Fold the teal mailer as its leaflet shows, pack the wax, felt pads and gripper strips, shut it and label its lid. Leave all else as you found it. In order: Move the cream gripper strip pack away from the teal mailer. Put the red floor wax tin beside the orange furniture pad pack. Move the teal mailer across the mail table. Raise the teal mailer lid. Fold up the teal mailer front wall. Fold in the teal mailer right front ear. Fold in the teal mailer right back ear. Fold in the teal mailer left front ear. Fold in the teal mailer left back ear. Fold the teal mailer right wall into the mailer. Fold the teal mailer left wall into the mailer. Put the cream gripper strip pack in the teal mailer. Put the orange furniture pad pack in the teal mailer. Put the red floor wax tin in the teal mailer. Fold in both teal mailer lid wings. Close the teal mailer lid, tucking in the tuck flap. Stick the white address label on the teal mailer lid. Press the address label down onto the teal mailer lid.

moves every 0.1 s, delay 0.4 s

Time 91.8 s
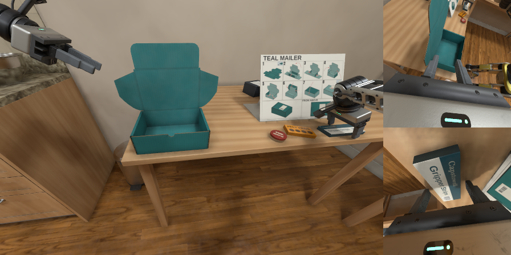C536 R663584359552585507486500599086e614528286 L436521344580558519525497403040e395526272 E493536

hold
R500500500500500500497
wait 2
R500482500
R499465500
R497464499
R492475499500497500500
R478486498500492500500
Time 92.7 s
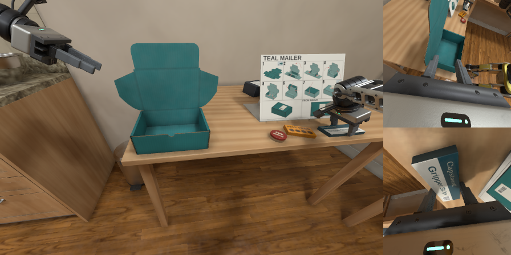C536 R663584359552585507486500599057e614528286 L436521344580558519525497403040e395526272 E493536

R463491496500486500500
R449493495500481500500
R438494494500477500500
R434494494500476500500
R436493494500477500500
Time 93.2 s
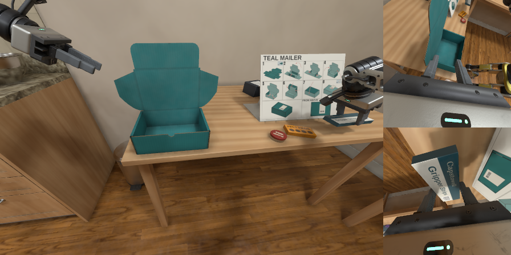C536 R656569358551585512478500598057e619522278 L436521344580558519525497403040e395526272 E493536

R440493494499478500500
R442493494499478501500
R442493494499478501500
R442493495500478501500
R442493495500477500500
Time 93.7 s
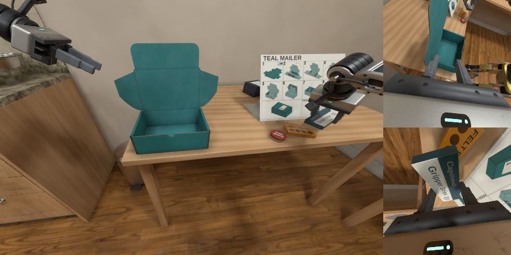C536 R624565354543584532441500581057e625523269 L436521344580558519525497403040e395526272 E493536

R442494495500477500500e495492507
R442494495499476501500e493489509
R441493495499476501500
R441493495500475500500
R441494494500475500500
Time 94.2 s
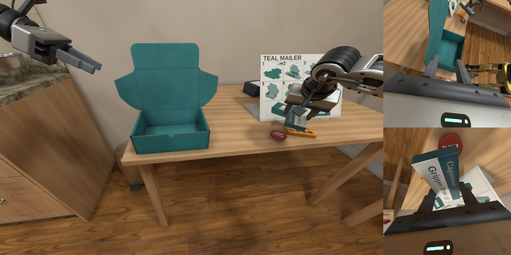C536 R597562351529584545416500554057e624523269 L436521344580558519525497403040e395526272 E493536

R442494494500474501500
R443494495500474501500e486489515
R444496496500473500500e484488516
R444496496500472500500e483490517
R445496496500470501500
